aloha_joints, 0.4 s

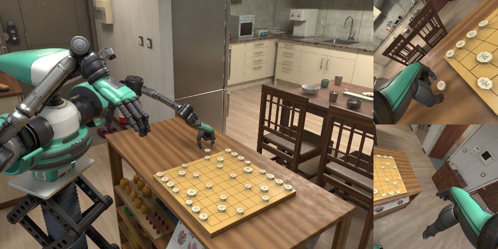R joints 120 46 -64 100 -97 107 -129, 466 -171 428, 0 0 -100, 100 0 0, 96, tips 15 -12 123, 21 106 124, 4 106 125, -13 107 122, -28 104 102. L joints 67 91 -73 109 49 -65 77, 466 504 42, 0 0 -100, -69 -73 0, 27, tips 15 -18 124, 15 -76 125, 6 -44 74, -10 -40 66, -21 -39 60. Torso joints 254. Base. Camera 892 -798 751, -35 85 -40, 93 37 -2
[1.166, 1.581, -1.275, 1.899, 0.859, -1.139, 1.352, 0.28, 0.015, -0.018, 0.124, 0.015, -0.076, 0.125, 0.006, -0.044, 0.074, -0.010, -0.040, 0.066, -0.021, -0.039, 0.060, 2.100, 0.796, -1.123, 1.739, -1.689, 1.874, -2.255, 1.00, 0.015, -0.012, 0.123, 0.021, 0.106, 0.124, 0.004, 0.106, 0.125, -0.013, 0.107, 0.122, -0.028, 0.104, 0.102, 0.254, 0.000, 0.000, 0.000]

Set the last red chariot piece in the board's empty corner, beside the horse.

[1.132, 1.547, -1.296, 1.859, 0.819, -1.096, 1.383, 0.28, 0.015, -0.017, 0.124, 0.015, -0.076, 0.125, 0.006, -0.044, 0.074, -0.010, -0.040, 0.066, -0.021, -0.039, 0.060, 2.100, 0.797, -1.122, 1.740, -1.688, 1.874, -2.254, 1.00, 0.015, -0.012, 0.123, 0.021, 0.106, 0.124, 0.004, 0.106, 0.125, -0.013, 0.107, 0.122, -0.028, 0.104, 0.102, 0.254, 0.000, 0.000, 0.000]
